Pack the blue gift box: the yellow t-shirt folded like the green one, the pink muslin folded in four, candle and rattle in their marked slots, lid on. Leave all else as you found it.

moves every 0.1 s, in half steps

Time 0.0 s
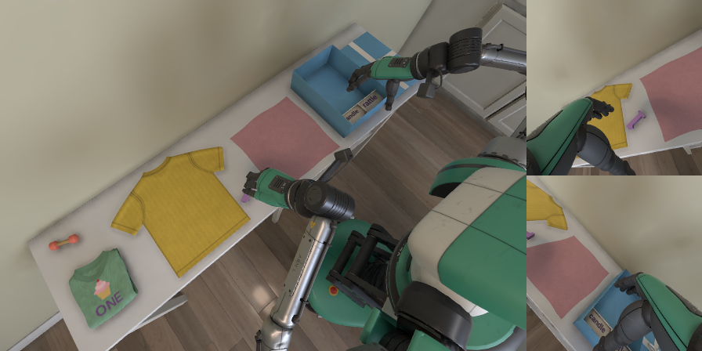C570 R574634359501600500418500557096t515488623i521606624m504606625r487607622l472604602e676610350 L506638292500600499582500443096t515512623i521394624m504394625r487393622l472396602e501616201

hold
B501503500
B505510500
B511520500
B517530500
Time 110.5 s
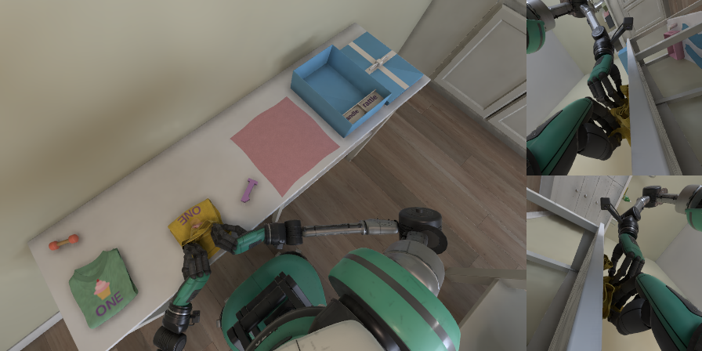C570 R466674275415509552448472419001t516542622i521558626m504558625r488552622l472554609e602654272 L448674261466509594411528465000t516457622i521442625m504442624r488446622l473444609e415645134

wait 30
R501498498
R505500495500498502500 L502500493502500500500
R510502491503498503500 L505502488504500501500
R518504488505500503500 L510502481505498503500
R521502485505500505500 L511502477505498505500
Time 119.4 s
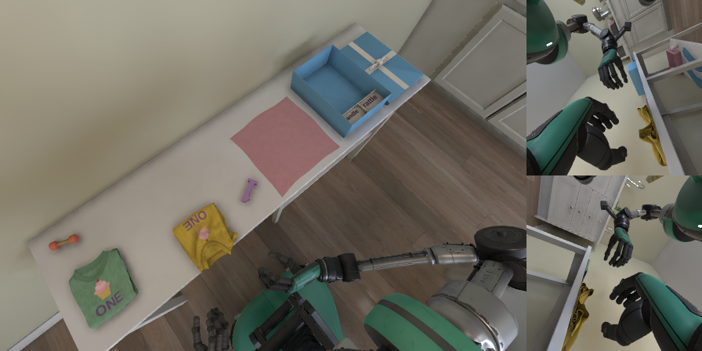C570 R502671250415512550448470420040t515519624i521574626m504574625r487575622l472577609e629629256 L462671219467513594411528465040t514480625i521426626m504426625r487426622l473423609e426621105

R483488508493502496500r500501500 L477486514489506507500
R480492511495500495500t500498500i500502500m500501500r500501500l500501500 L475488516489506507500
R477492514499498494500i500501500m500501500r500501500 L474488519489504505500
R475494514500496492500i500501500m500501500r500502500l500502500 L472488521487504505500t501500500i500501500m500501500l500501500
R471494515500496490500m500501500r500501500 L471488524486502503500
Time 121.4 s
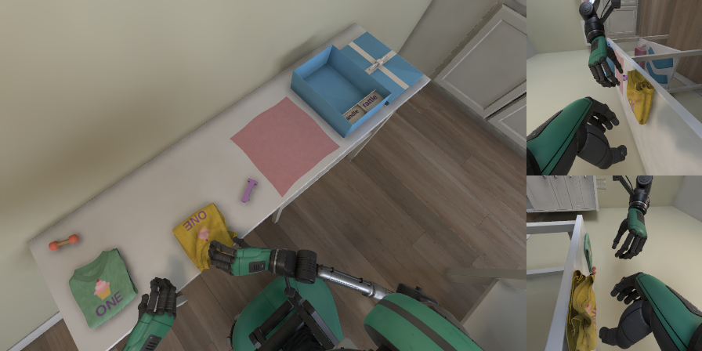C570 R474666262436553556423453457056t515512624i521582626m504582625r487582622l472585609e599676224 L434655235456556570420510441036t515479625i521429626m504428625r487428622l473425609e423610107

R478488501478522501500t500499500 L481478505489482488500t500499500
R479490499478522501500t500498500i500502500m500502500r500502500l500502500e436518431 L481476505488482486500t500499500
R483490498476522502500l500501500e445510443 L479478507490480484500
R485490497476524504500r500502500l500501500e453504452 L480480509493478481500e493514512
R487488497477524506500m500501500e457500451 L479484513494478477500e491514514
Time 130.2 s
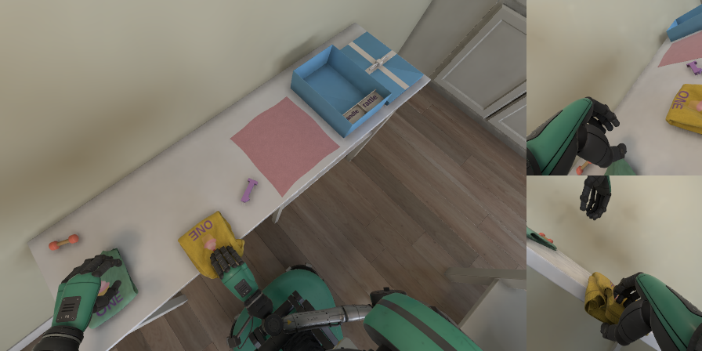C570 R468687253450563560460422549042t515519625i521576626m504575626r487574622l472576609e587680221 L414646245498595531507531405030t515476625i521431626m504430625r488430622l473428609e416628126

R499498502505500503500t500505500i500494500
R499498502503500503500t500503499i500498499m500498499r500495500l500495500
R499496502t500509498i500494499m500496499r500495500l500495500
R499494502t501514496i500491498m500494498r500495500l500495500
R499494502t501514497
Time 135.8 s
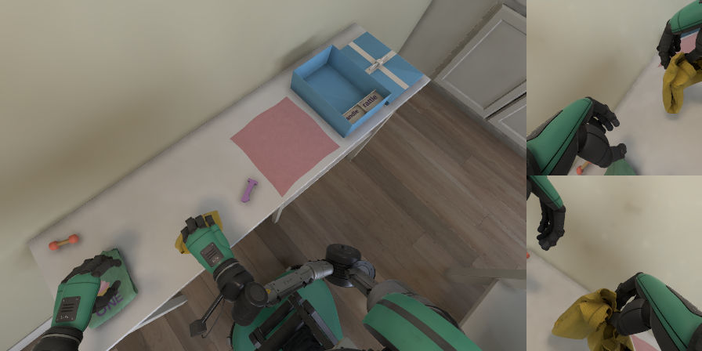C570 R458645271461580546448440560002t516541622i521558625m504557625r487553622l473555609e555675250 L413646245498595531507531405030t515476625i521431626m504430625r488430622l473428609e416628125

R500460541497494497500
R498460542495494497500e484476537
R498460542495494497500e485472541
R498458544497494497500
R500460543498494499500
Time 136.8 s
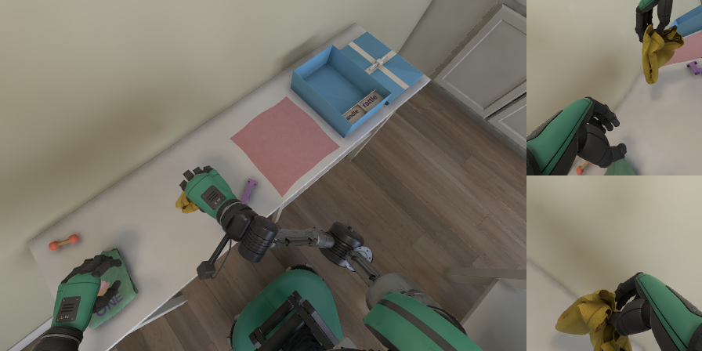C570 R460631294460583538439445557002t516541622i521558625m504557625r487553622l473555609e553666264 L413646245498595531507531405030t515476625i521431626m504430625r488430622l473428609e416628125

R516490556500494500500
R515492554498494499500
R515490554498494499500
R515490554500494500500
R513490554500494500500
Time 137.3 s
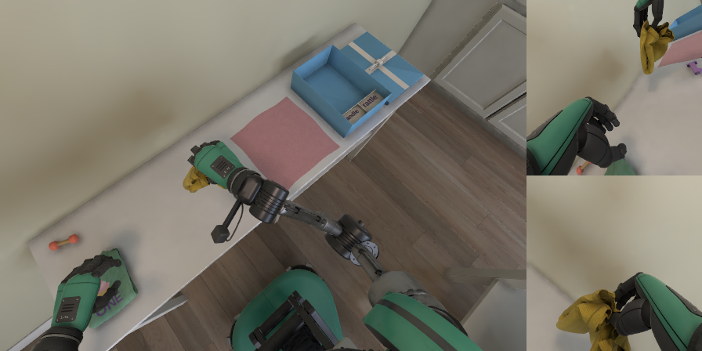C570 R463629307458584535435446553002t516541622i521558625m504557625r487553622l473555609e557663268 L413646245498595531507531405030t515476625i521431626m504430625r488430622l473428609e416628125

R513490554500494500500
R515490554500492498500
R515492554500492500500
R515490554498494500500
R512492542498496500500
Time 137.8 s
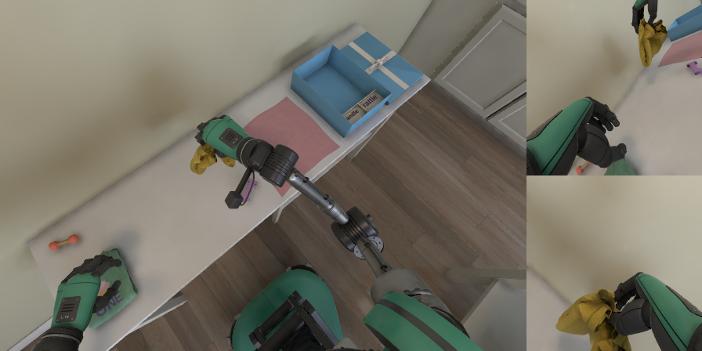C570 R467627321457585531432447550002t517541622i521558625m504557625r487553622l473555609e560659273 L413646245498595531507531405030t515476625i521431626m504430625r488430622l473428609e416628125

R510494531
R504498516500498500500 L500500500
hold
hold
hold
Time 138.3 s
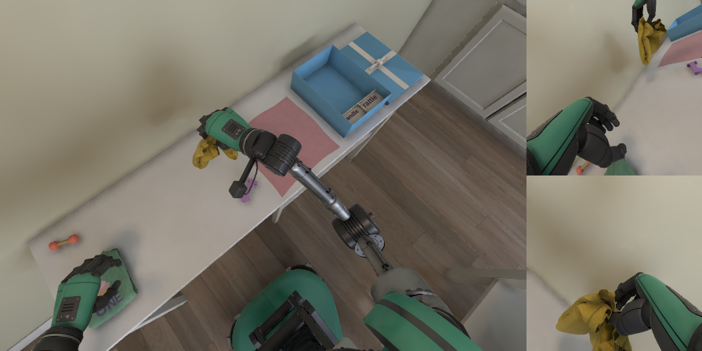C570 R467626324456585531431447549002t517541622i521558625m504557625r487553622l473555609e561657274 L413646245498595531507531405030t515476625i521431626m504430625r488430622l473428609e416628125

hold
hold
R500500498
hold
hold
hold
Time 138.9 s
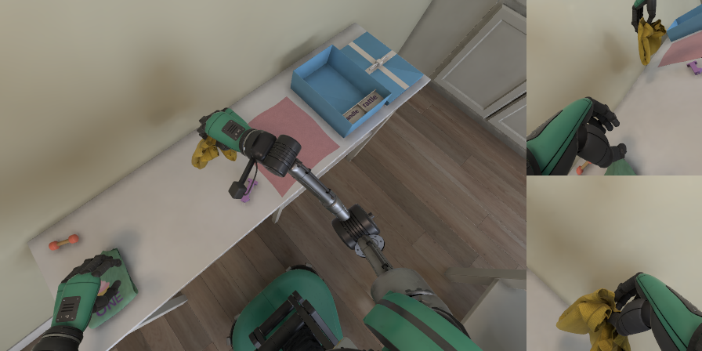C570 R467627324456585531431447549002t517541622i521558625m504557625r487553622l473555609e561658274 L413646245498595531507531405030t515476625i521431626m504430625r488430622l473428609e416628125

hold
R500498500
hold
hold
hold
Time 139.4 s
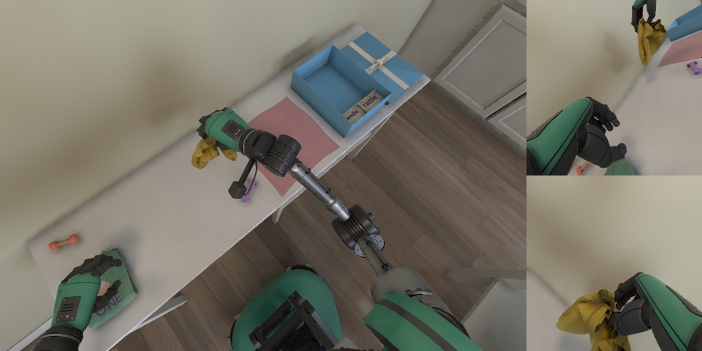C570 R467626324456585531431447549002t517541622i521558625m504557625r487553622l473555609e561658274 L413646245498595531507531405030t515476625i521431626m504430625r488430622l473428609e416628125

hold
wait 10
B501497499
B503489495
B506477489
R505502505500500500500 B508465483
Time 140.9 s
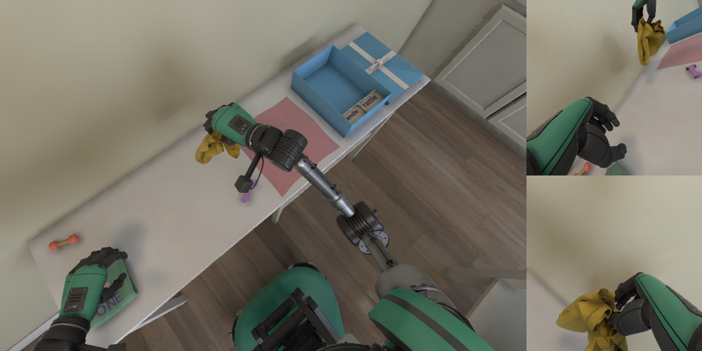C570 R471626327457585532432447550002t517541622i521558625m504557625r487553622l473555609e565658277 L416646249498595532506532405030t515476625i521431626m504430625r488430622l473428609e418628130

B511454478
B512445474
B514439471
B515434469
B516432467
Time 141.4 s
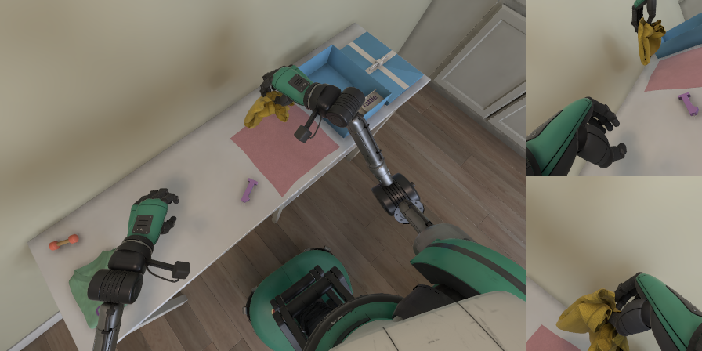C570 R508626358461585536437447557002t516541622i521558625m504557625r487553622l473555609e592658296 L445646287501595531496531405030t515476625i521431626m504430625r488430622l473428609e432628164

B515431466
B515433467
B514436470
B513442473
B512450476
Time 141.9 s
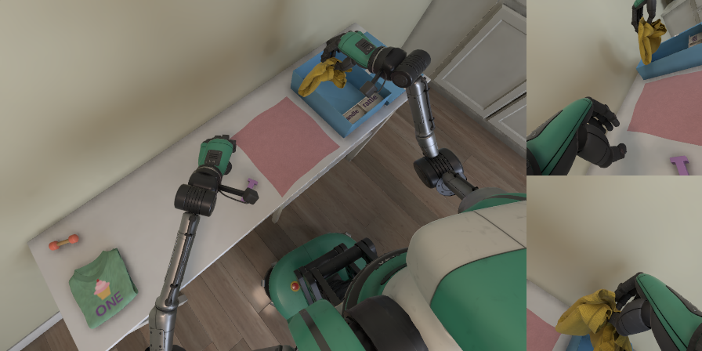C570 R549627386464585540444447563002t516541622i521558625m504557625r487553622l473555609e627658316 L479646322504595530486531406030t515476625i521431626m504430625r488430622l473428609e453628201

B510460480
B507471486
B504483492
hold
hold
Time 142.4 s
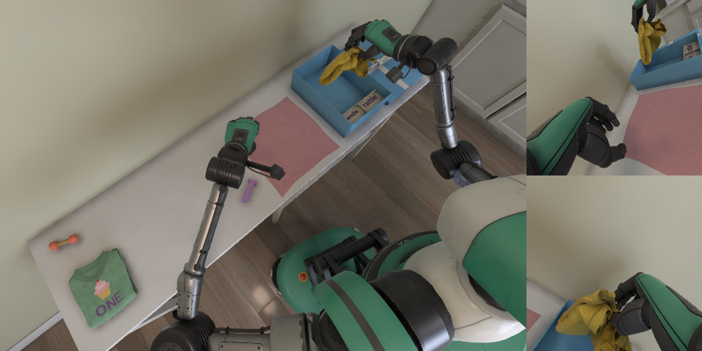C570 R563627394466585541446447565002t516541622i521558625m504557625r487553622l473555609e641658322 L491646332505595530483531406030t515476625i521431626m504430625r488430622l473428609e463628216

hold
hold
hold
hold
hold
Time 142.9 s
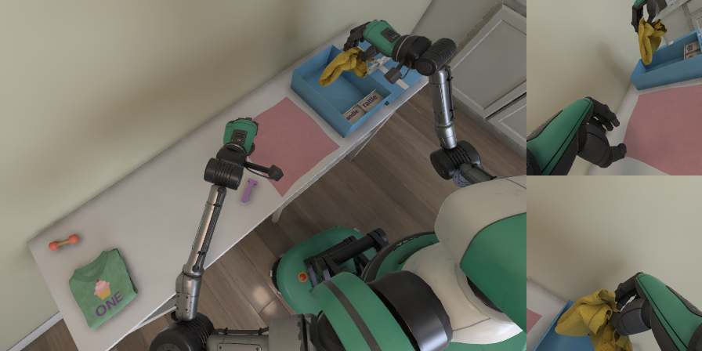C570 R563627394466585541446447565002t516541622i521558625m504557625r487553622l473555609e641658322 L491646332506595530483531406030t515476625i521431626m504430625r488430622l473428609e462628215

hold
hold
hold
hold
hold
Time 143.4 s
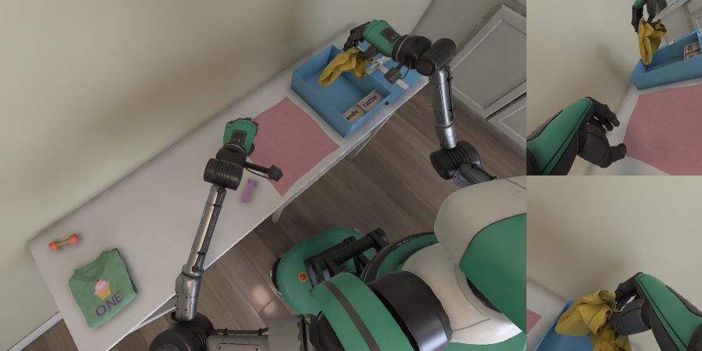C570 R563627394466585541446447565002t516541622i521558625m504557625r487553622l473555609e641658322 L491646332506595531483531406030t515476625i521431626m504430625r488430622l473428609e462628215

hold
hold
hold
hold
hold
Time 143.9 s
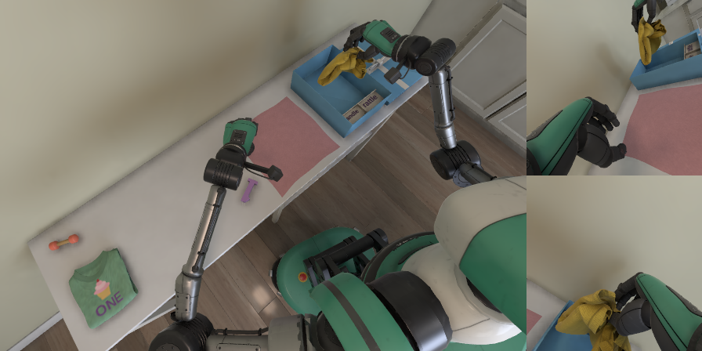C570 R563627394466585541446447565002t516541622i521558625m504557625r487553622l473555609e641658322 L491646332506595531483531406030t515476625i521431626m504430625r488430622l473428609e462628215

hold
hold
hold
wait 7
R499504506
R497510513
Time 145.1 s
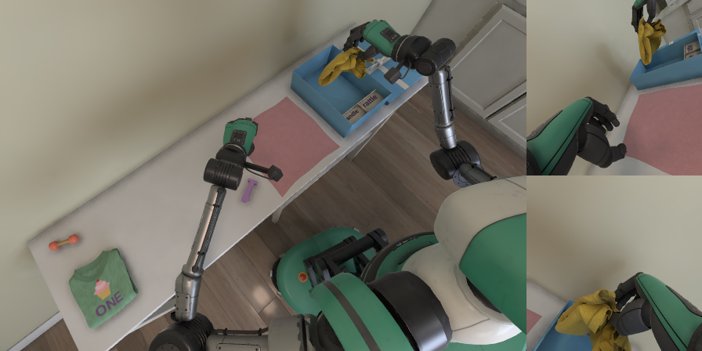C570 R563627394466585541446447565002t516541622i521558625m504557625r487553622l473555609e641658322 L491646332506595531483531406030t515476625i521431626m504430625r488430622l473428609e462628215

R497516521
R496516528
R495520532
R495520530
R495522530
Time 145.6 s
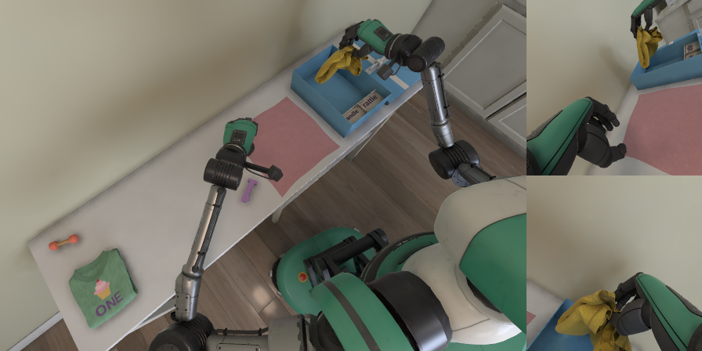C570 R561632401466585541446447565002t516541622i521558625m504557625r487553622l473555609e640657323 L491646332506595531483531406030t515476625i521431626m504430625r488430622l473428609e462628215

R497520530
R497520530
R497520530
R494524524
R494530518
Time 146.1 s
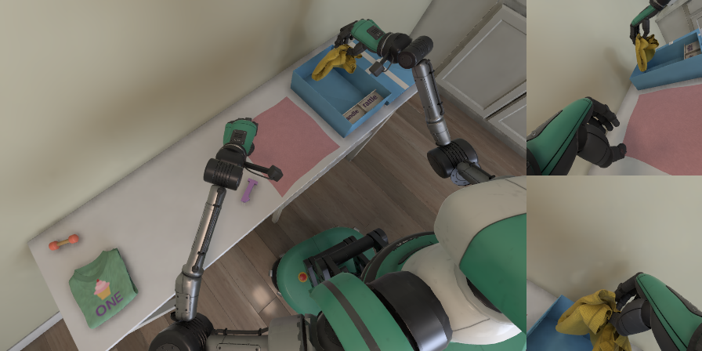C570 R560637409466585541446447565002t516541622i521558625m504557625r487553622l473555609e638657323 L491646332506595531483531406030t515476625i521431626m504430625r488430622l473428609e462628215

R493534512
R494534508
R494534508
R494536508
R494536508
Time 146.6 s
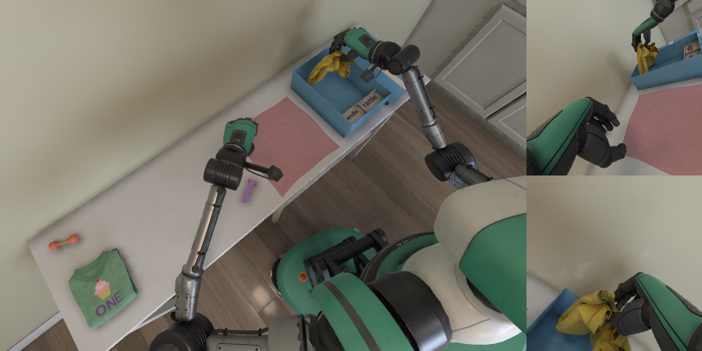C570 R558646411466585541446447565002t516541622i521558625m504557625r487553622l473555609e637659321 L491646332506595531483531406030t515476625i521431626m504430625r488430622l473428609e462628215

R493536506
R500536500
R504536493
R510536489
R510534489502500501500
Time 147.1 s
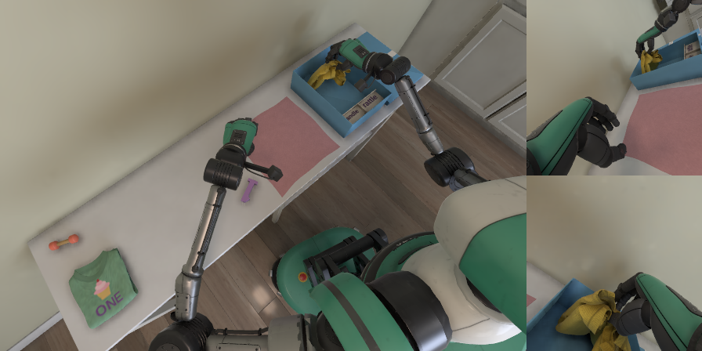C570 R558655411466585541446447565002t516541622i521558625m504557625r487553622l473555609e639662318 L491646332506595531483531406030t515476625i521431626m504430625r488430622l473428609e462628215

R509534487
R511534487502500501500
R513532485
R515530484
R512530483500500502500
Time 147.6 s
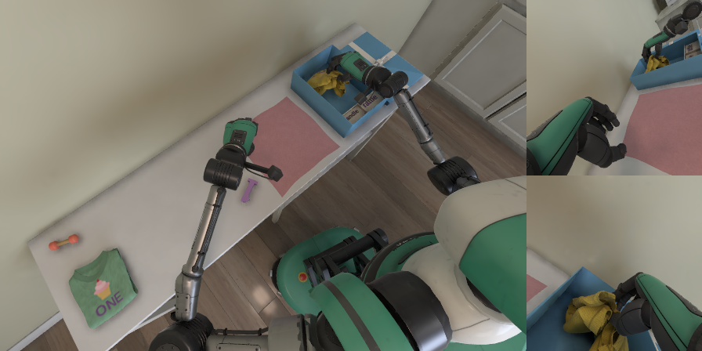C570 R561664408465584542447445564002t516541622i521558625m504557625r487553622l473555609e643666313 L491646332506595531483531406030t515476625i521431626m504430625r488430622l473428609e462628215

R514532482
R514532482
R514530482
R514530482
R514528482
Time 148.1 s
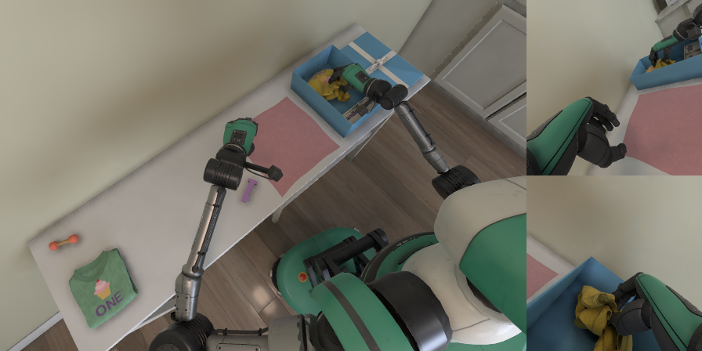C570 R565671403464583543447444564002t516541622i521558625m504557625r487553622l473555609e648670307 L491646332506595531483531406030t515476625i521431626m504430625r488430622l473428609e462628215

R513524487502500500500
R508518490
hold
R501502498
hold
hold
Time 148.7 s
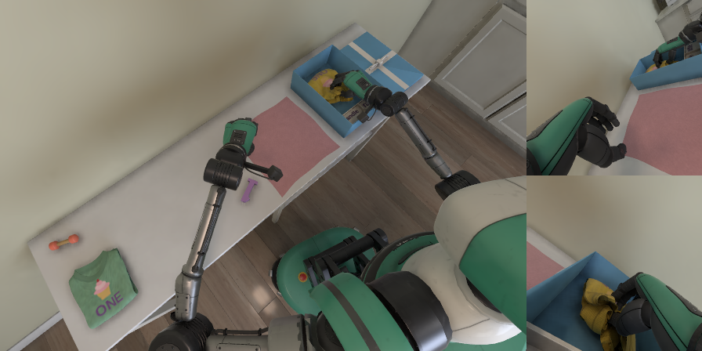C570 R567675401465583543447444564002t516541622i521558625m504557625r487553622l473555609e650671304 L491646332506595531483531406030t515476625i521431626m504430625r488430622l473428609e462628215

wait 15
R499502496495500497500
R499506494491500496500
R498508492490500494500
R498510492490500492500
hold
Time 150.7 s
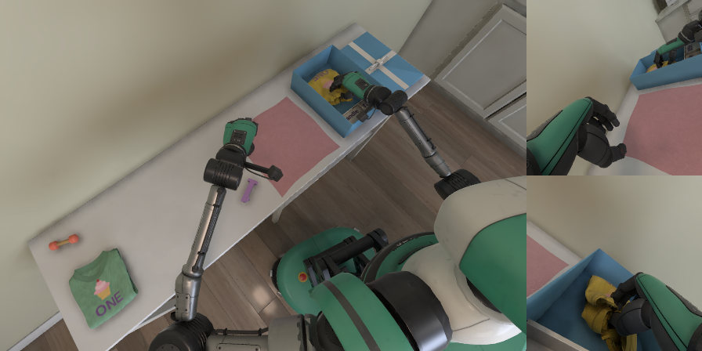C570 R566677400468587538445450567002t516541622i521558625m504557625r487553622l473555609e649671305 L491646332506595531483531406030t515476625i521431626m504430625r488430622l473428609e462628215

hold
hold
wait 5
R501500498498500499500t500510497
Rt500506498i499495498m500498499r500502500l500501500
R501498498497500497500t499498500i499500499m500502500r500506500l500506500
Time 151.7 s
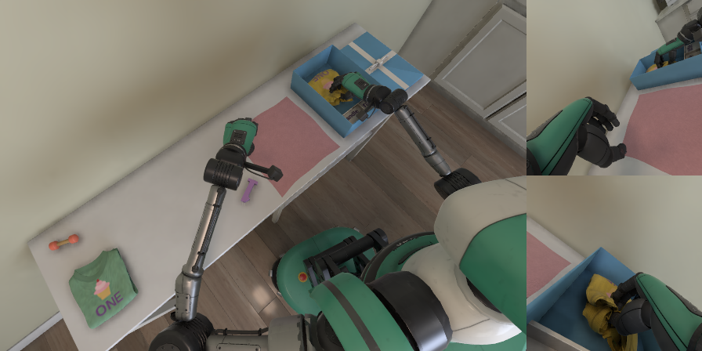C570 R567677399469588536444453568003t516540623i521558625m504557625r487554622l473556609e649670305 L491646332506595531483531406030t515476625i521431626m504430625r488430622l473428609e462628215

R501498498t499491501i500504500m500505500r500508500l499509500
R501496498497500497500t499492502i500503501m500504501l500507500
Rt500489502i500507501m500507501r500508500l500508500
R501498498497500497500t500495500i500503500m500503500r500504500l500504500
R501498498t500493500i500507500m500506500r500507500l500507500
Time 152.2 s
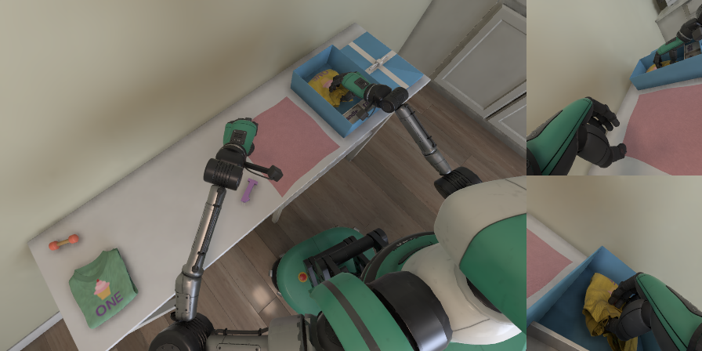C570 R567677398472590534443456569021t515528624i521565625m504565625r487565622l472567609e649670306 L491646332506595531483531406030t515476625i521431626m504430625r488430622l473428609e462628215

R501496498497500497500t500499500i500501500m500501500r500501500l500501500
Rt500495500i500506500m500506500r500506500l500505500
R503496497495500497500t500498500i500502500m500502500r500502500l500502500
R503494497493500496500t500493500i500507500m500507500r500507500l500507500
R505490497492500494500t500498500i500502500m500502500r500502500l500502500
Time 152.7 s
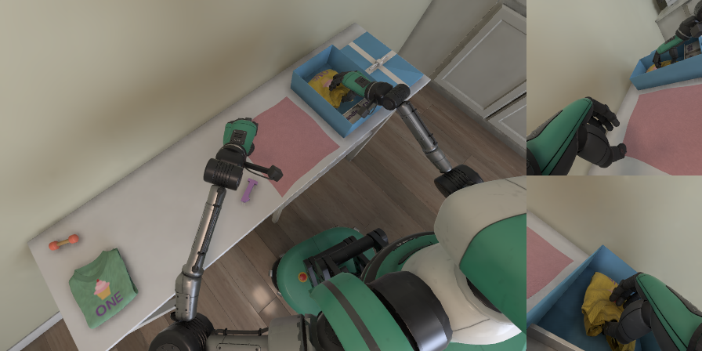C570 R568676398475592530442460571035t515522624i521572625m504572625r487572622l472574609e649669307 L491646332506595531483531406030t515476625i521431626m504430625r488430622l473428609e462628215

R503490495492500494500t500494500i500506500m500507500r500507500l500506500
R503490495492500494500t500498500i500501500m500502500r500502500l500502500
R503490495492500494500t500493500i500506500m500506500r500507500l500507500
R505490495492500494500t500498500i500502500m500501500r500501500l500502500
R505490495492500494500t500493500i500507500m500506500r500506500l500506500
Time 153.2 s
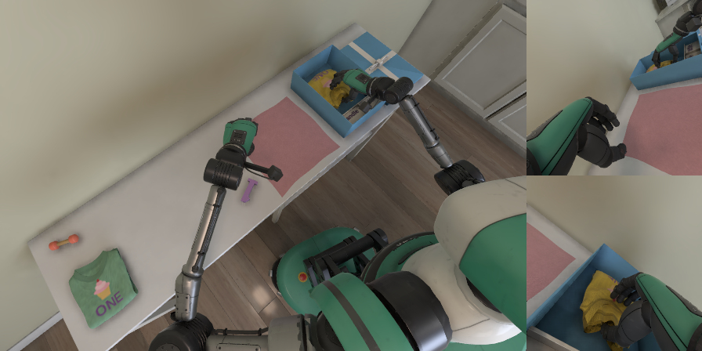C570 R569674396480595524440468573046t515516624i521577625m504577625r487578622l472580609e648667310 L491646332506595531483531406030t515476625i521431626m504430625r488430622l473428609e462628215

R503488495492500494500t500498500i500502500m500502500r500501500l500501500
R503486495492500494500t500493500i500506500m500507500r500506500l501504500
R503480495492500494500t501493500i500507500m501507500r500508500l501505500
R501472496495500495500
R501464496495500495500t500496500m500503500
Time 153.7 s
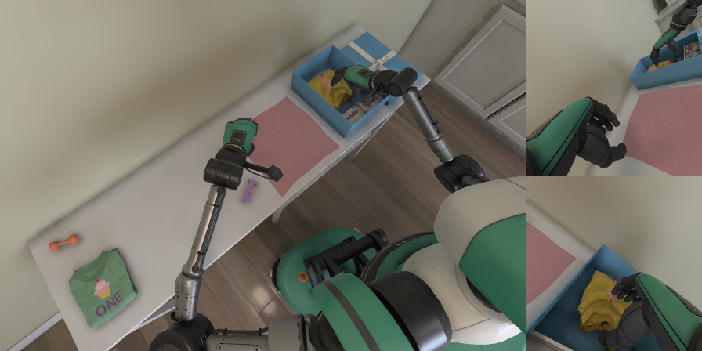C570 R570669395485597519438476575064t515507625i521587625m504586625r487588622l473588609e647664314 L491646332506595531483531406030t515476625i521431626m504430625r488430622l473428609e462628215

R501460494495500497500l500502500
R501458494495500497500t500501500r501498500l499500500
R500460492497496497500t500507500i500498500m500498500l500499500
R499460488498492499500t500502500r500498500l500500499
R499462486500490500500t500501500i500499500m500499500r500497500l500500499
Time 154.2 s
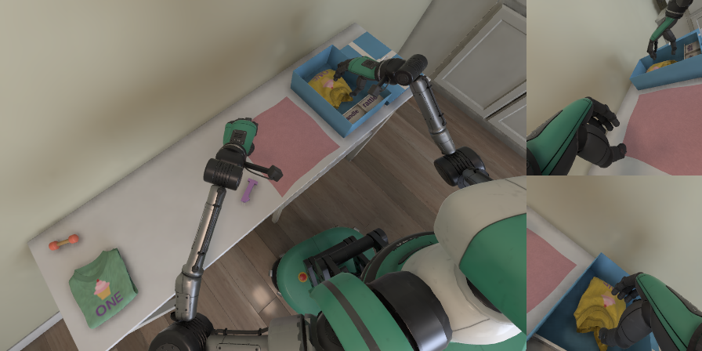C570 R570659393486598515435480573060t515510625i521585625m504585625r488586622l474584610e645661319 L491646332506595531483531406030t515476625i521431626m504430625r488430622l473428609e462628215

R499462486500488500500t500506500i500496500m500497500r500495500l499498499
R497462486500488500500t500503500i500495500m500495500l499502499
R497464488498488500500t500501500i500499500m500499500r500496500l499500498
R498470490500490500500t500506500i500496500m500497500l500499499
R500480492500494500500t500501500i500499500m500499500
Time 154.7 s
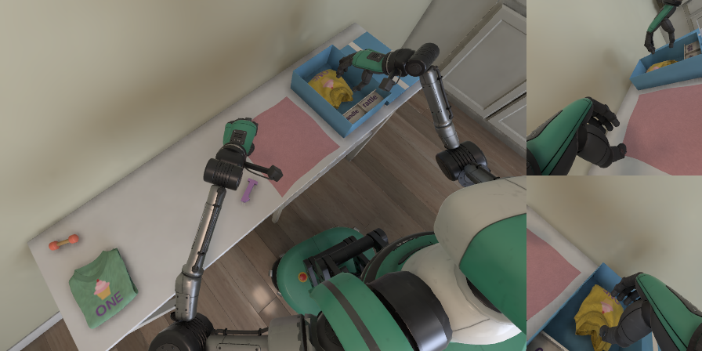C570 R569651390485598514429480567051t515516625i521580625m504581625r488580622l473582609e645658322 L491646332506595531483531406030t515476625i521431626m504430625r488430622l473428609e462628215

R501488494t500506499i500496499m500497499l500499500
Rt500498500i500499500m500498500
R500498500m500499500
hold
R500500500500498500500
hold
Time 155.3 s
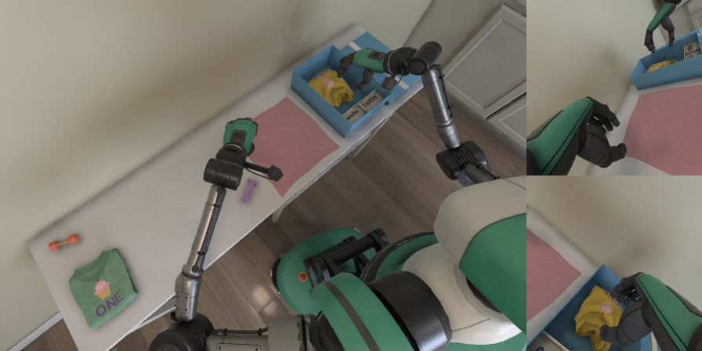C570 R569650389485598514428479566050t515514625i521579625m504579625r488580622l473582609e645657322 L491646332506595531483531406030t515476625i521431626m504430625r488430622l473428609e462628215

hold
hold
R498508507498502499500t500498500i500502500m500502500r500502500l500502500
R495516514497504497500t500497500i500503500m500503500r500503500
R491526523495506495500t500496500i500504500m500504500r500504500l500503500
R489530530495508495500t500498500i500502500m500502500r500502500
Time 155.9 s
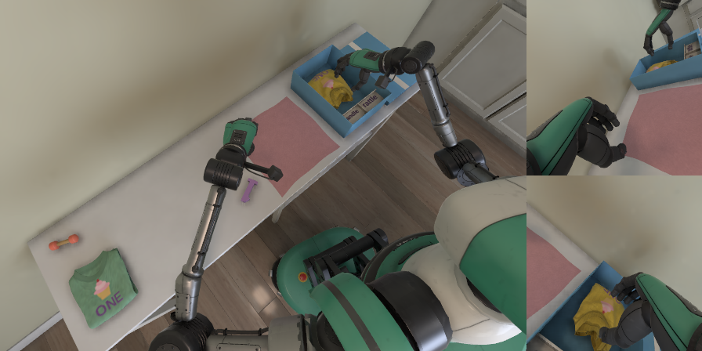C570 R568654392488599511429483569056t515511625i521582625m504583625r488583622l473585609e643657323 L491646332506595531483531406030t515476625i521431626m504430625r488430622l473428609e462628215

R490534533495510495500t500495500i500505500m500505500r500505500l500503500
R489536531494510493500t500497500i500502500m500502500r500502500
R489536531494508493500t500494500i500506500m500506500r500506500l501503500
R489534531494508493500t500497500i500503500m500503500r500503500l500503500
R489534531494508493500t500493500i500507500m500506500r500506500l500506498
